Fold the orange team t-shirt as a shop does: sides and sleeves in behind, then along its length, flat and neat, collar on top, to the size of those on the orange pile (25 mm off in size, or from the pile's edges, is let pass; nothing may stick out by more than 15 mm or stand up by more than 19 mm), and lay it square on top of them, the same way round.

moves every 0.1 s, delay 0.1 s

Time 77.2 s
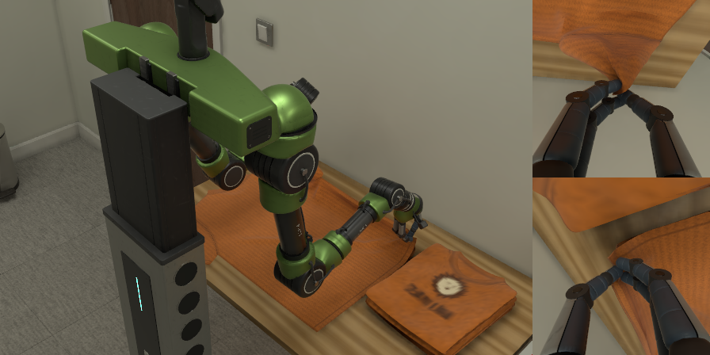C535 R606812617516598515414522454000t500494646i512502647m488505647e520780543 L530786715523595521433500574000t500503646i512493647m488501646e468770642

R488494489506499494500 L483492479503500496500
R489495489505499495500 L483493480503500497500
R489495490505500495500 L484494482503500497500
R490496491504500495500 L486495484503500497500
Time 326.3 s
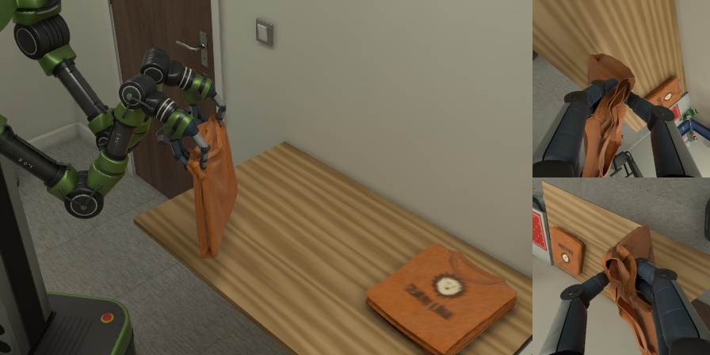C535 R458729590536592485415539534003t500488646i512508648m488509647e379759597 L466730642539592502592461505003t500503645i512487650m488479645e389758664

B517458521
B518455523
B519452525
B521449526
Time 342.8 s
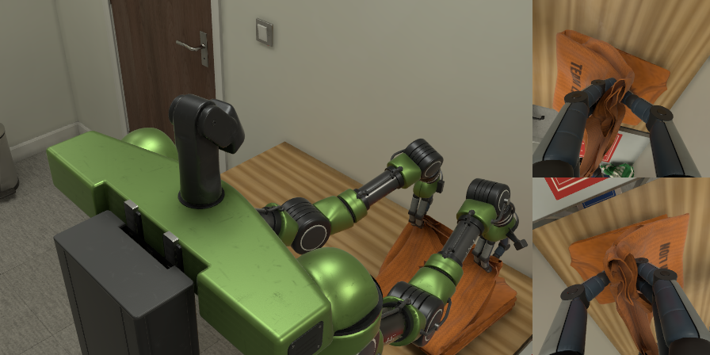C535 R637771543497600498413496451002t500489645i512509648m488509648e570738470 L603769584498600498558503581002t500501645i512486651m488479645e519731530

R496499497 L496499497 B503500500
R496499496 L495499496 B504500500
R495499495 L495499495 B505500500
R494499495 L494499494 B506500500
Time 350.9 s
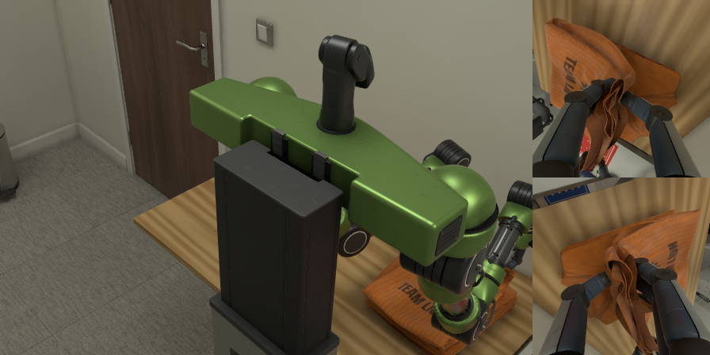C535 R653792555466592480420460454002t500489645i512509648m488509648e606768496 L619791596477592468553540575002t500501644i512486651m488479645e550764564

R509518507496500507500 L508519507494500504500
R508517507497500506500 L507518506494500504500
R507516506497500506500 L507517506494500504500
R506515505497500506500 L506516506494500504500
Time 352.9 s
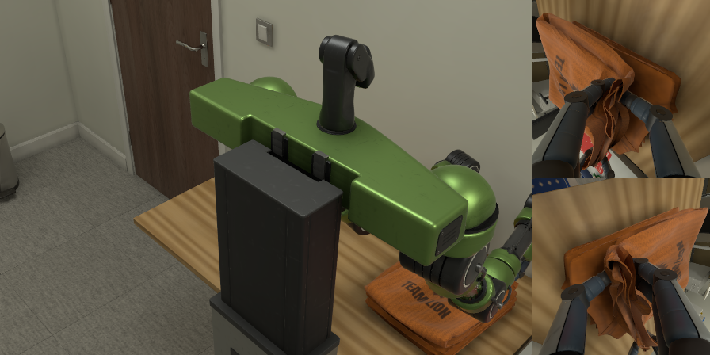C535 R659806559450582471429442459002t500489645i512509648m488509648e616759504 L625805601466582453548558566001t500500644i512485651m488479645e560753573

R504507503499501501500 L502509502
R504507503 L502508502499499501500
R503507502500500502500 L502507502
R502506501 L501506501499500501500
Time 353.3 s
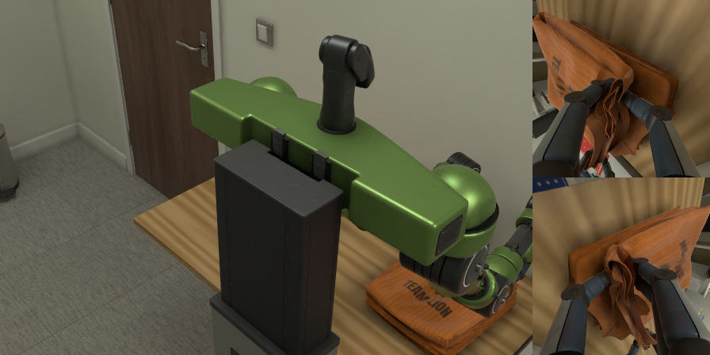C535 R660808561449581471430441461002t500489645i512509648m488509648e618757505 L626808602466580452547559565001t500500644i512485651m488479645e561751574

R501504501500500501500 L500504501499500500500
L500502500
R500500500
hold
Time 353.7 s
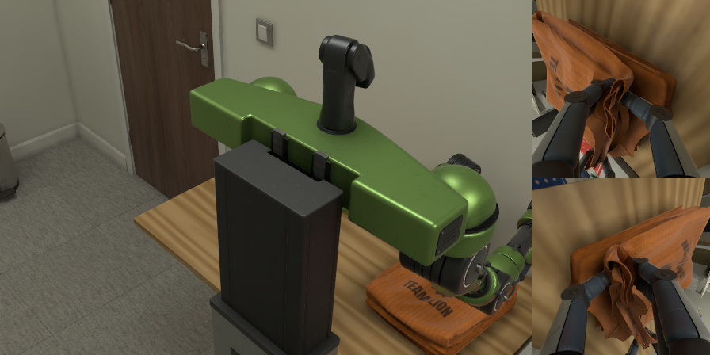C535 R661810561447580471431440460003t500489645i512509648m488509648e619756506 L626810602465580451546560565002t500500644i512485651m488479645e562749575

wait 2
R500499500500500499500t500520490i500482491 L500499500t500483490
R501499501t500512494i500490494m500491494 L500499501501500499500t500493495i500520491m500504500
R502499501501500498500t500496499i500505498m500505498 L501499502t500512500i500502495m500499501
R502499502t500485500i500515499m500515499 L501499503502500499500t500523501i500490496m500496502
R502498501501500498500t500483500i500516499m500516499 L501498503502500499500t500525501i500487496m500495501
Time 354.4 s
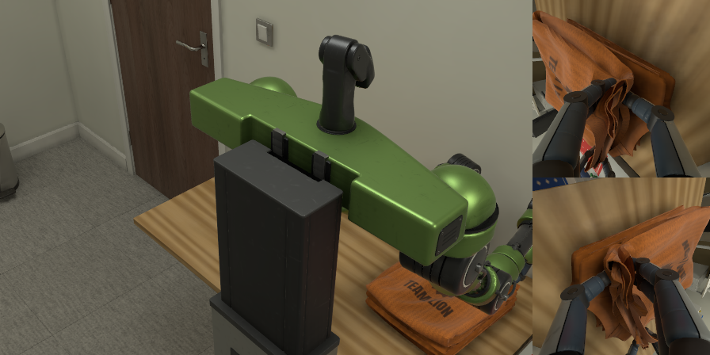C535 R661810561448580471430440461005t500489645i512511647m488511647e619756507 L627810603466580451547560565005t500504644i512486650m488478645e562749575

R502498501t500486501i500514500m500513500 L501498502502500499500t500519501i500487499
R502498501501500498500t500495500i500506500m500505500 L501498502t500508500i500494500
R502499501t500498500 L501499502502500499500
R502499502501500498500t500499500 L501499502
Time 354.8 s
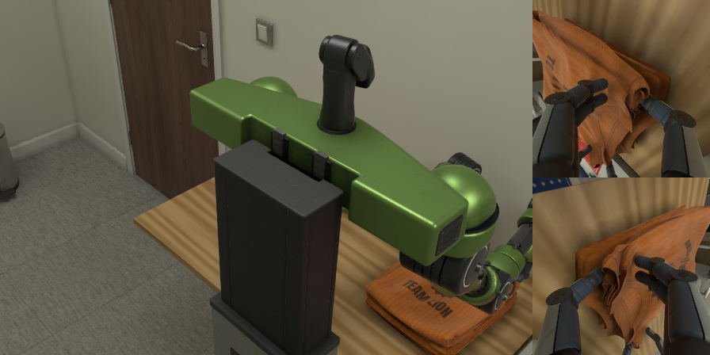C535 R662809562450582471429442460037t500473645i512527647m488526646e619755507 L628809604466582453547558566036t500527645i512474646m488474646e563749575

R502499502t500500501i500499500 L501499502502500499500i500501500
R502498502501500499500 L501499502
R502498501501500499500 L501498502501500499500
R502498501501500498500 L501498502501500498500
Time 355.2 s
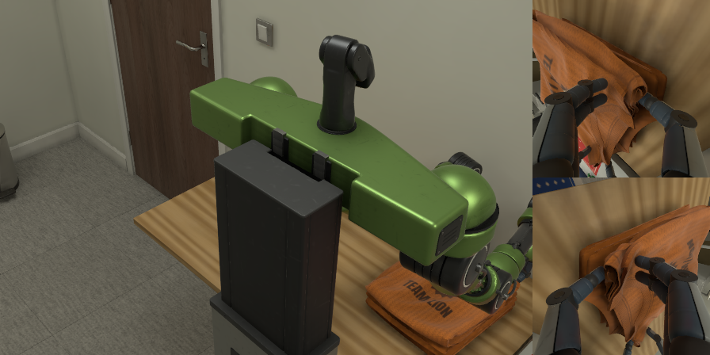C535 R663809563451583472428444459036t500473646i512526647m488526646e619755507 L628809605467583454548556567037t500527645i512474647m488474646e563749575

R502498501501500498500t500500499 L501498502t500501501
R501499501 L500499502501500499500
Lt500500501
hold
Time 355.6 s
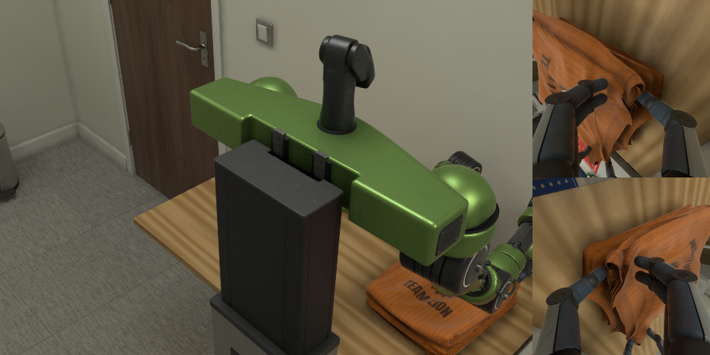C535 R664809563452584473427445459036t500473645i512526647m488526646e619755507 L629809605468584455549555568037t500528646i512474647m488474646e563749575

Lt500500499
Lt500500499
hold
Rt500495500i500505500m500505500 Lt500504500i500495500m500496500
R502498500501500498500t500488500i500512500m500512500 L500498502502500499500t500512500i500488500m500488500
R506498500502500497500 L501498506504500498500t500513500m500489500
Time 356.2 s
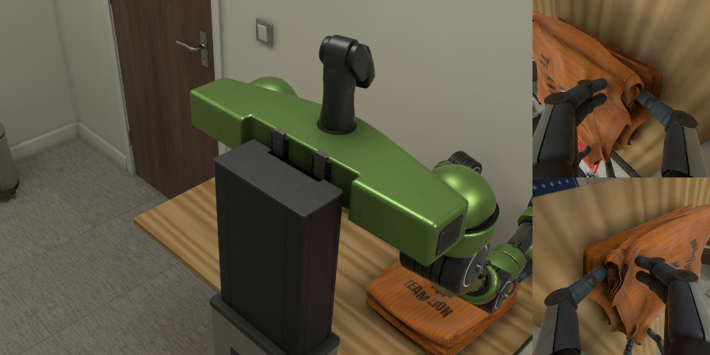C535 R664809563453584473427445459041t500470645i512528647m488529646e619755507 L629809606468584455549555568040t500529645i512472647m488471646e563749575

R509498501503500495500t500491500 L501498508505500497500t500512500
R510499501503500495500t500493500 L502499509505500496500t500509500
R510498502503500494500t500497500 L502499510505500496500t500508500
R510497502503500494500t500500501 L502498511505500496500t500500501
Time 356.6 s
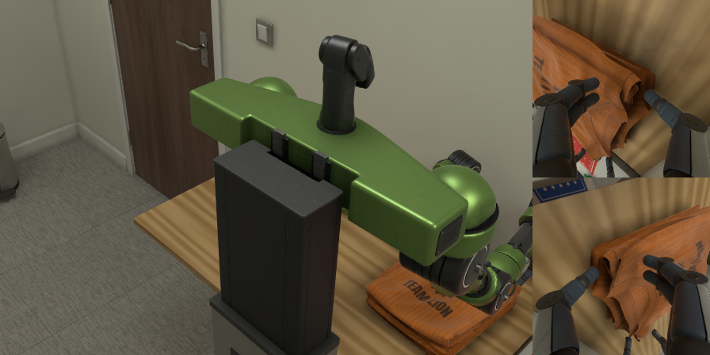C535 R668809564457587475424450457061t500459645i512537647m488538646e619756506 L630809608471587460550549571062t500542645i512463647m488462646e562750575

R509497502503500494500 L501497510505500496500t500497500
R509496501504500494500 L501496510505500496500t500496500
R510491501504500494500t500501500 L501491510506500496500
R510485500505500493500 L500486511507500495500
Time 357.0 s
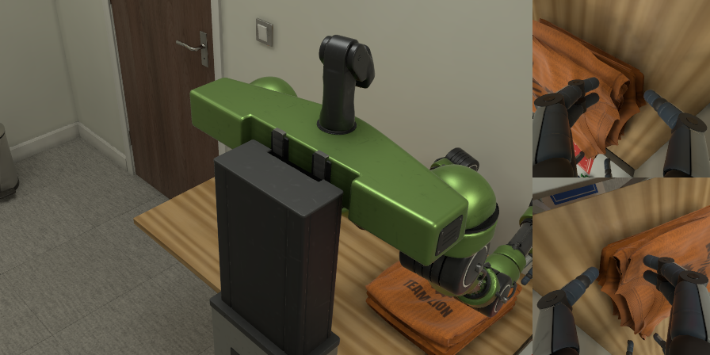C535 R671808565463590479421457456060t500460646i512537647m488538646e619756506 L631808612475590465552543573061t500540645i512462647m488462646e561751575

R509479500505500491500 L499479510509500494500
R506476498506500490500 L497475508509500494500
R501472497506500490500 L495471503509500494500
R497468495505500491500 L493468499509500494500
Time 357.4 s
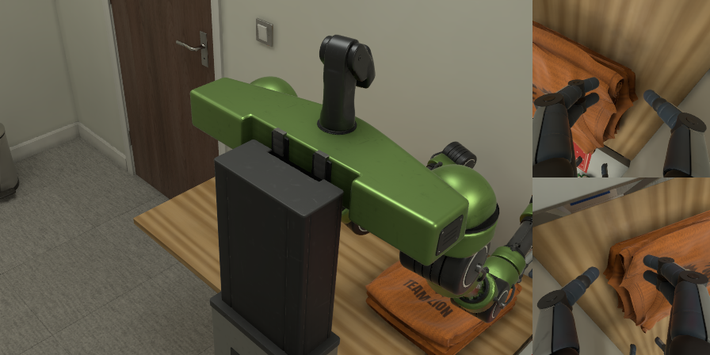C535 R674802565472595484418467453060t500461646i512537647m488538646e618759504 L631802616481594473555533577060t500540645i512462647m488462646e558754574

R491465491505500491500 L489465493508500494500
R485463487505500492500 L485463488508500495500
R480464483505500492500 L480464484508500495500
R477466481504500492500 L477466480508500495500
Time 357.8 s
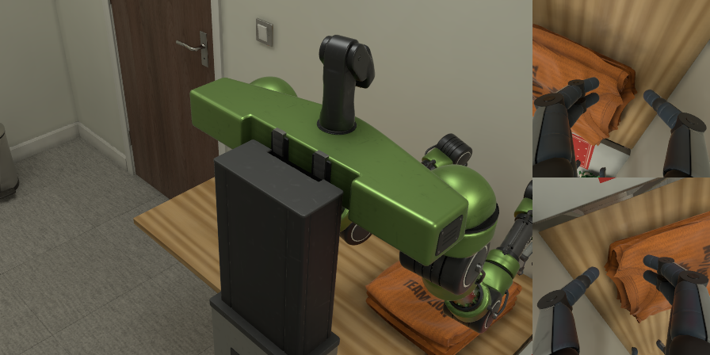C535 R672791562481598490415479452060t500461646i512537647m488538646e613763500 L628791614488598482557521580060t500540645i512462647m488462646e554759570

R475472479504500492500 L476471478507500495500
R473477479503500493500 L475477477507500495500
R472482478503500494500 L474482476506500496500
R471484477503500494500 L473485474506500497500
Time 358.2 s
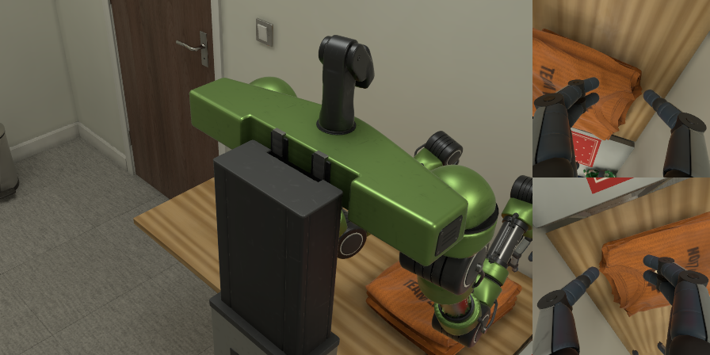C535 R664782556490599495413489451060t500461646i512537647m488538646e607768495 L621782608494599491558511581060t500540645i512462647m488462646e547765564

R470487476503500495500 L472487472505500497500
R469490475503500495500 L472489472505500497500
R470493476503500495500 L473492473504500497500
R472495478502500496500 L475495474504500497500
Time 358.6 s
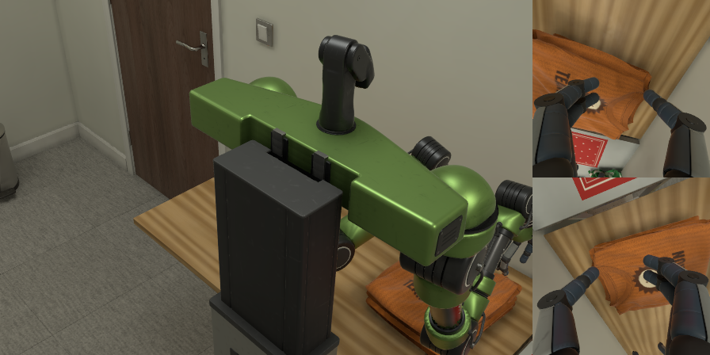C535 R655778549497600498413496451060t500461646i512537647m488538646e599773488 L612778599498600497558503582060t500540645i512462647m488462646e540771558

R480497484501500497500 L482497482
hold
L496499496
hold
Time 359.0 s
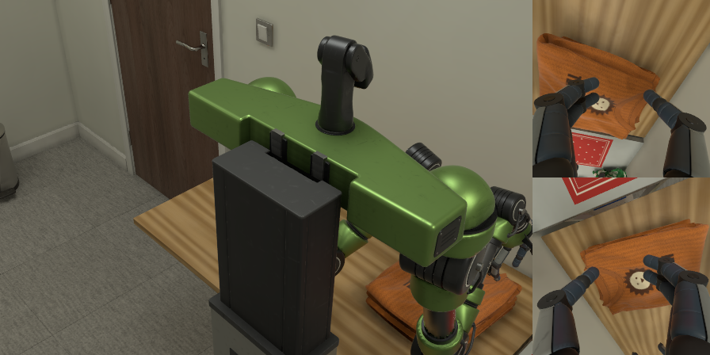C535 R649777544500600500413500451060t500461646i512537647m488538646e593776482 L607777594501600500558500582060t500540645i512462647m488462646e533774553

hold
hold
R496499497t500496500i500505500m500504500 L496500497t500504500i500495500m500496500
R493500495t500488500i500513500m500513500 L494501495t500512500i500487500m500487500
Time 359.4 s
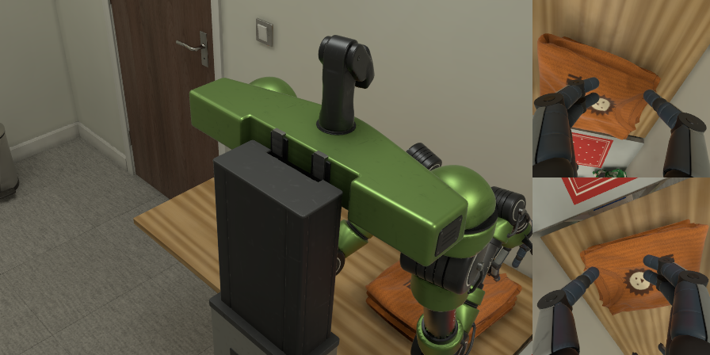C535 R649777544500600500413500451060t500461646i512538647m488538646e593776482 L607777594500600500558500582061t500540645i512462647m488462646e533774553

R491501493t500480500i500521500m500520500 L492501492t500520500i500480500m500480500
R489501492t500480500i500520500m500521500 L491501491t500520500i500480500m500479500
R488501491 L489501489
R486502490t500494499 L488502488
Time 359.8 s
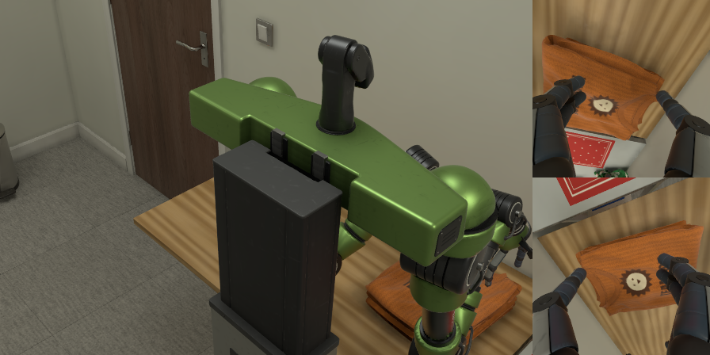C535 R646778542500600500413500451102t500440646i512559647m488559647e592777481 L604778592500600500558500582103t500560646i512441647m488441647e531775552

R486502489m500502500 L487502487m500498500
R485502489i500501500 L487502487
R485502489 L487502487
R485502489 L487502487
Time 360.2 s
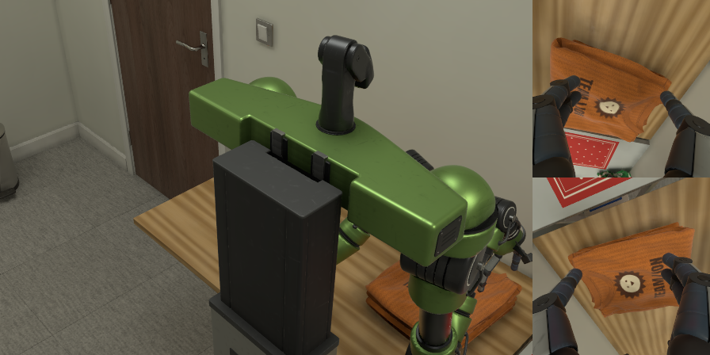C535 R642779539500600500413500451109t500436645i512562647m488563647e589778477 L601779588501600500558500582110t500564645i512438647m488437647e528777550

R486501490 L488502487
R487501490 L489502488
R489501491 L490501490
R490501492 L491501492
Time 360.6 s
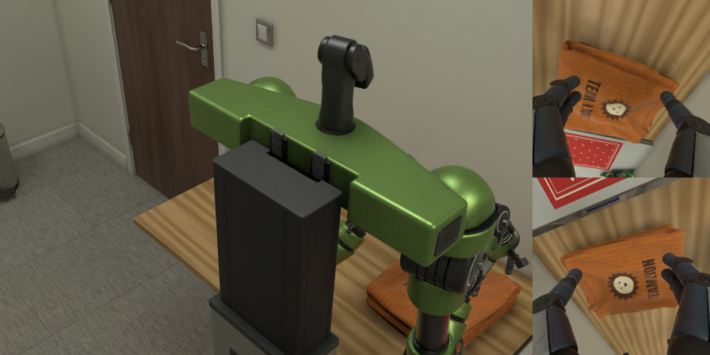C535 R637779536500600500413500451110t500436645i512563647m488563647e586779473 L597779584500600500558500582110t500564645i512438647m488437647e524778548

hold
L497500497
R498500499
hold
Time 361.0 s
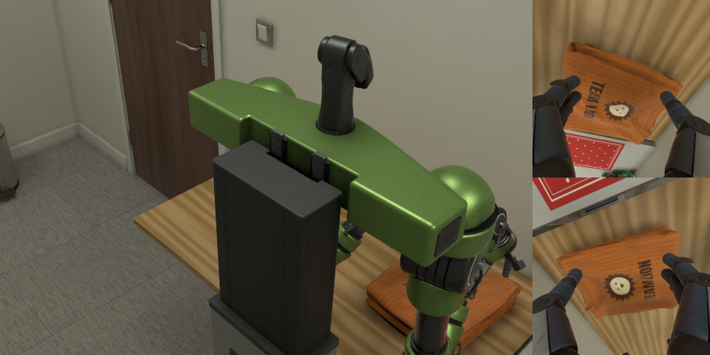C535 R636779534500600500413500451110t500436645i512563647m488563647e584780471 L595780582500600500558500582110t500564645i512438647m488437647e522779547

hold
L499499499
hold
R499495499e500495500 L499495499e500495500
R499487499e500488500 L499487499e500487500
R499477499e501479501 L499477499e501479501
R499470500e502474503 L499469499e503474501
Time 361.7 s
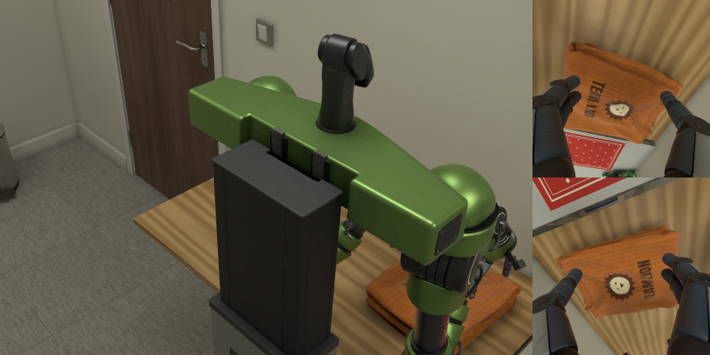C535 R636778534500600500413500451110t500436645i512563647m488563647e584779471 L595778582500600500558500582110t500564645i512438647m488437647e522777547

R499467500e503472504 L499467500e504471501
R499467500e502471503 L499467500e504471501
R499469500e501471502 L499470500e502471501
R499471499e500472500 L499471499e501471500
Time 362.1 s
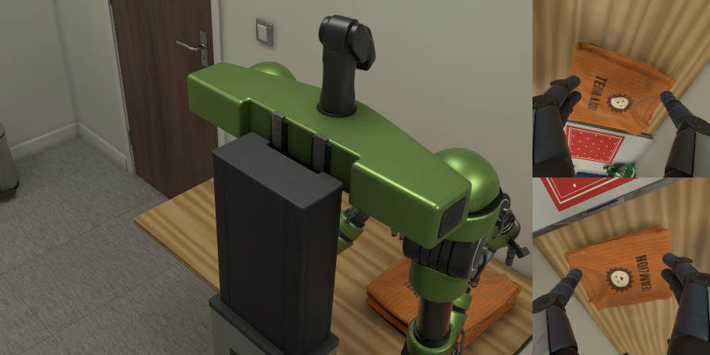C535 R636768534500600500413500451110t500436645i512563647m488563647e585770472 L595768582500600500558500582110t500564645i512438647m488437647e523769547

R499476499e499472497 L499476499e498472499
R499483499e498478496 L499483499e496478499
hold
hold
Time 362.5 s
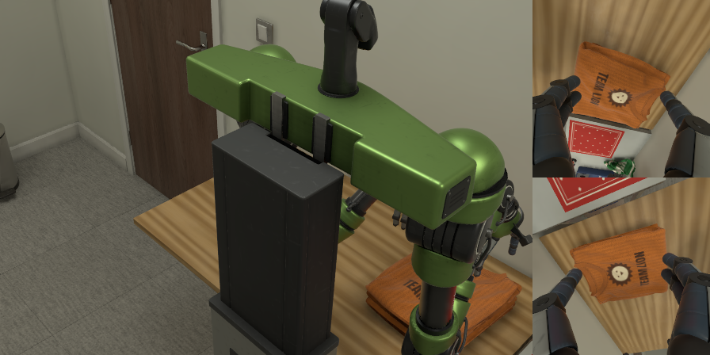C535 R636760534500600500413500451110t500436645i512563647m488563647e584761472 L595760582500600500558500582110t500564645i512438647m488437647e522760547

hold
hold
L499502501499497500500t500494500i500505500m500505500
L499505502497494501500t500488500i500511500m500511500
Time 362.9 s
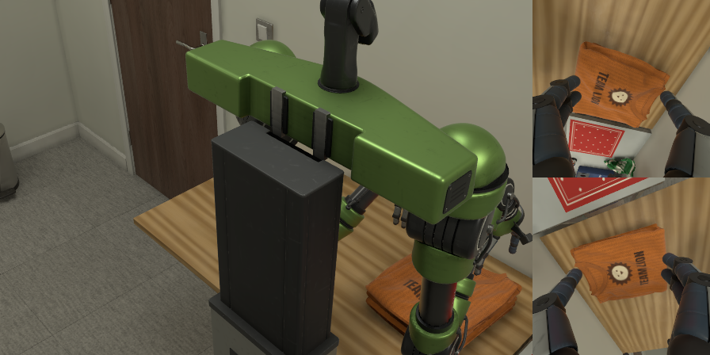C535 R636760534500600500413500451110t500436645i512563647m488563647e584760471 L595760582500600500558500582110t500564645i512438647m488437647e522759547

L499508504495491501500t500488500i500511500m500511500
L499509505494489501500t500488500i500511500m500511500
L499511506493488501500t500488500i500511500m500512500
L500512506492486501500t500488500i500511500m500512500
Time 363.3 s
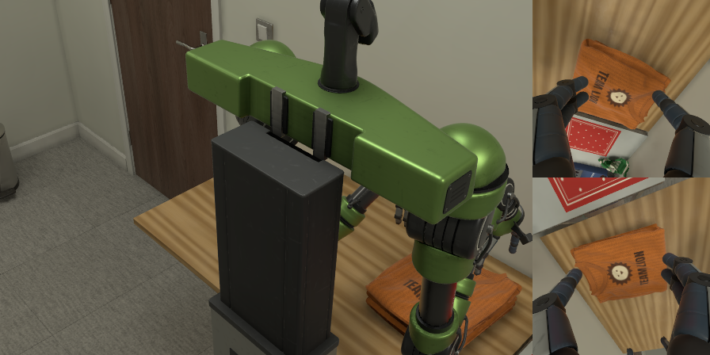C535 R635759534500600500413500451110t500436645i512563647m488563647e584760471 L595762583499600495551504586085t500550646i512450647m488449647e522758548

L500514506492485501500t500488500i500511500m500512500
L499515506491484502500t500495500i500511500m500511500
L499516506491483502500t500495500i500505500m500505500
L500517506490482502500t500499500i500501500m500501500
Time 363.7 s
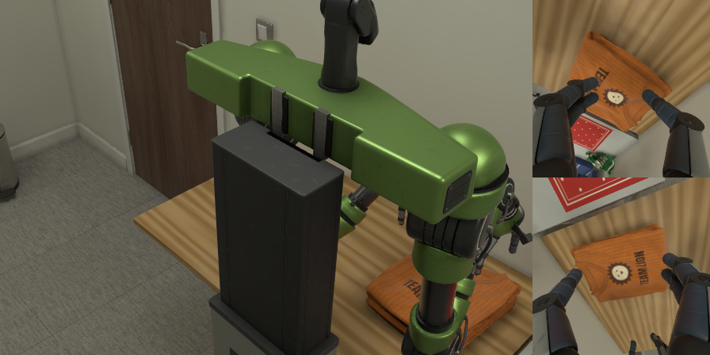C535 R636759534500600500413500451110t500436645i512563647m488563647e584760471 L595766585499599486536513592057t500537646i512463647m488463647e524758549

L500518506490481502500t500493499i500504499m500504499
L501519507489480502500t500498500i500502500m500502500
L500520507489480502500t500494499i500505499m500505499
L501521506489480502500t500502500i500501500m500500501
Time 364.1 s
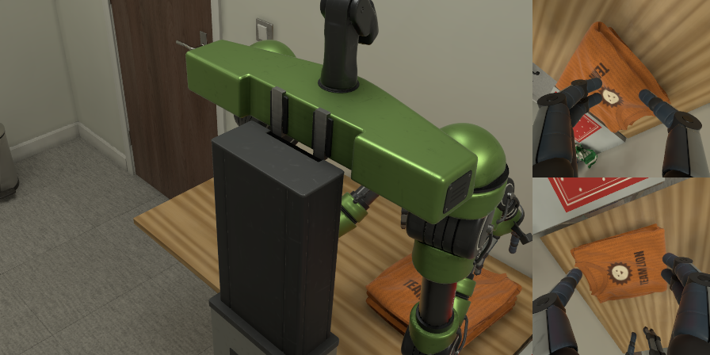C535 R636759534500600500413500451110t500436645i512563647m488563647e584760471 L596772587501597476519523595050t500533645i512466646m488466646e525757552

L501522505489479502500t500502500i500499500m500499500
L501522505489479502500m500499500
L501522505488479501500i500499500
L501522505488480501500
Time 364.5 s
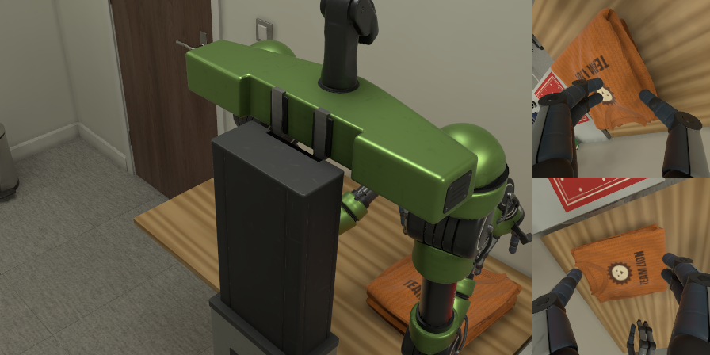C535 R636759534500600500413500451110t500436645i512563647m488563647e584760471 L596779589506593463494537593050t500534645i512467646m488467647e526757554

L502522504488481499500
L502522504488482496500
L502522503489483495500
L501521502489484494500
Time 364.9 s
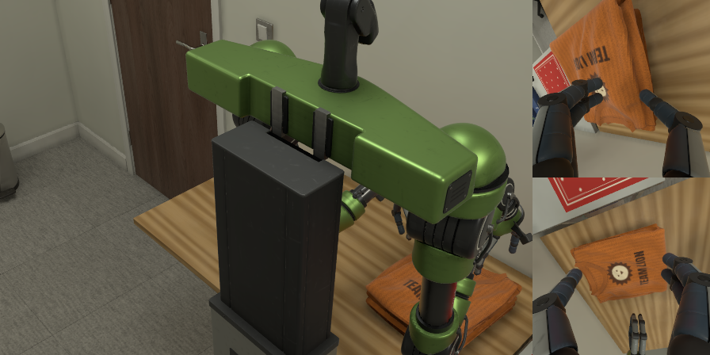C535 R636759534500600500413500451110t500436645i512563647m488563647e584760471 L598787590515587453475549583050t500534645i512467646m488467646e525757556

L502521502489485494500
L502520501489486494500
L502519501490487494500
L502518501491488495500
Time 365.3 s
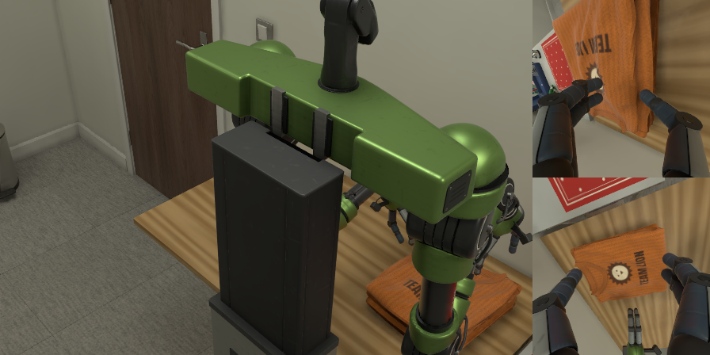C535 R635759534500600500413500451110t500436645i512563647m488563647e584760471 L599794591529579446465561571050t500534645i512467646m488467646e522757556

L502517501492488495500
L501516500492489496500
L501514500493490496500
L501512499494492497500
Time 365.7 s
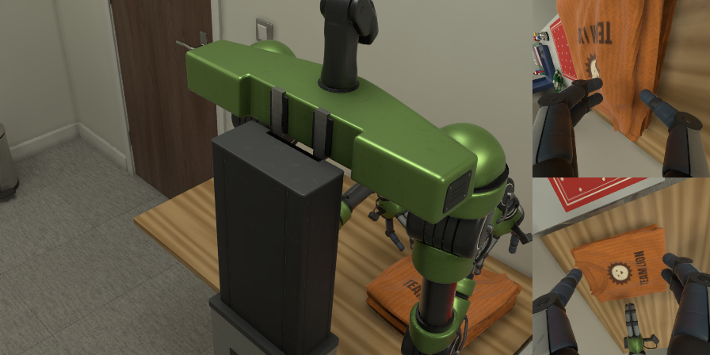C535 R635759534500600500413500451110t500436645i512563647m488563647e584760471 L600799591539573444460569561050t500534645i512467646m488467646e519758556

L501508499496494497500
hold
hold
hold
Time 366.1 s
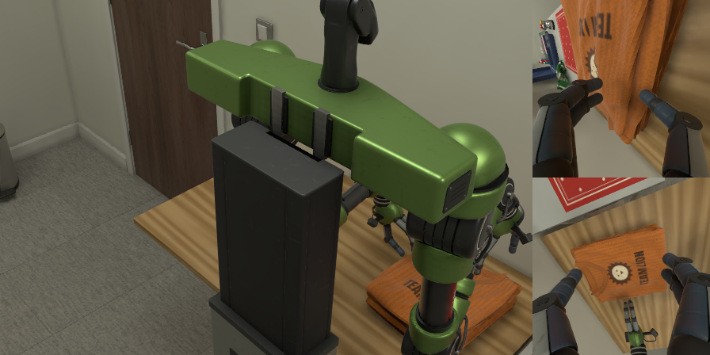C535 R635759534500600500413500451110t500436645i512563647m488563647e584760471 L600803591547567443457574552050t500534645i512467646m488467646e518758556

hold
L500501499
L501503497
L503506496
L504507495
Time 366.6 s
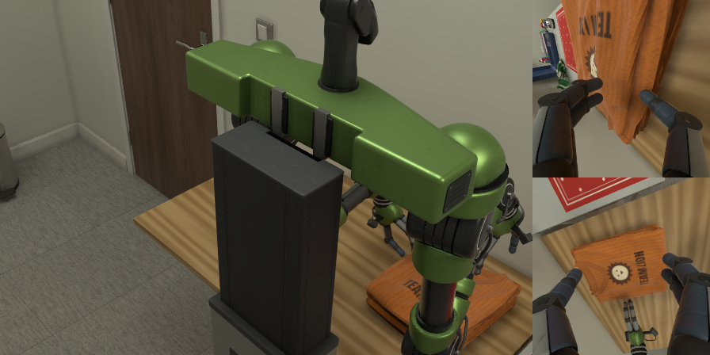C535 R635759534500600500413500451110t500436645i512563647m488563647e584760471 L601803591548567443458574552050t500534645i512467646m488467646e518758555

L504507494
L505507493
L505506493
L506505492
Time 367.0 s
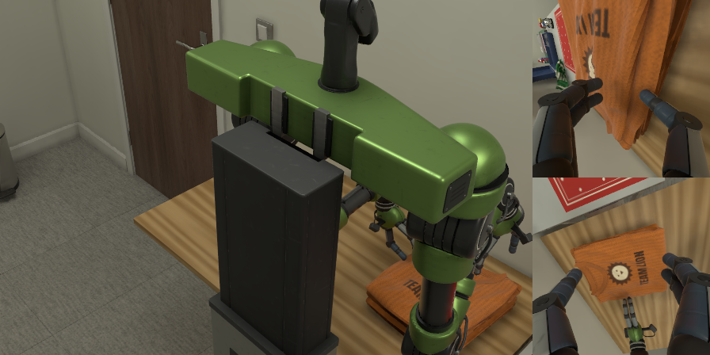C535 R635759534500600500413500451110t500436645i512563647m488563647e584760471 L602805589547567443458574552050t500534645i512467646m488467646e518758555

L507503491
L507502490
R500500499 L508502489t500501501
L508502489
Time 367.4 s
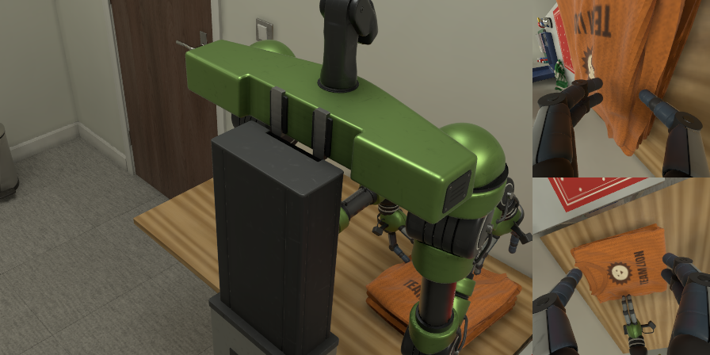C535 R635759534500600500413500451110t500436645i512563647m488563647e584760471 L604807587547567443457574552049t500533645i512467646m488467646e519758555

L508501489t500502501
L508501489t500503501
L508501489t500504501
L508501489
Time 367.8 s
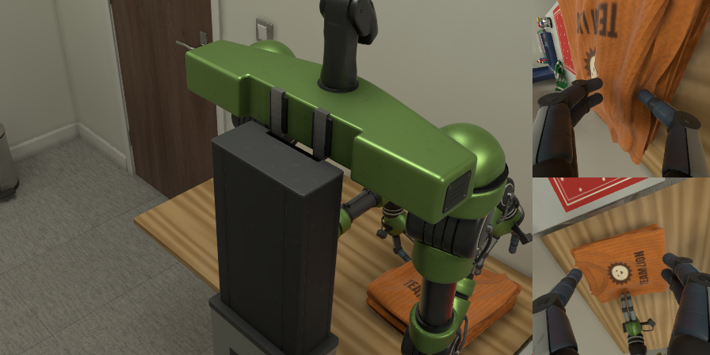C535 R636760534500600500413500451110t500436645i512563647m488563647e584760471 L607807584547567443457574552048t500532645i512467646m488467646e519758554

L507501490t500504501
L506502491t500505500
hold
Lt500505501
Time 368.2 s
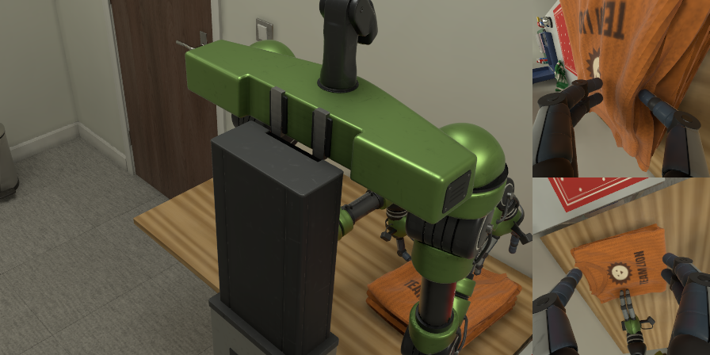C535 R635760534500600500413500451110t500436645i512563647m488563647e584760471 L609807582547567443457574552048t500533645i512467646m488467646e520758554

hold
Lt500505501
hold
Lt500506501
L500502497t500499501i500504500m500504500
L500502497500500500500t500496500i500505500m500505500
L500502497500500501500t500496500
